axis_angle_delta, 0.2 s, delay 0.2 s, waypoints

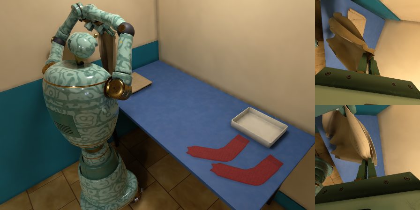R 456 54 1323, 59 -17 -79, 72 -32 61, 5. L 503 175 1312, 54 -29 -79, 74 -28 61, 8. Base. Camera -658 -840 1778, 71 37 -61, 44 -90 -4

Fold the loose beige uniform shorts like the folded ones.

right position: -0.1 0.1 0.0; rotation: -0.88 -0.30 0.37 0.1; gripper: 0.0
left position: -0.1 0.1 0.1; rotation: -0.08 -0.19 0.98 0.5; gripper: 0.5
base: 0.0 0.0 0.1
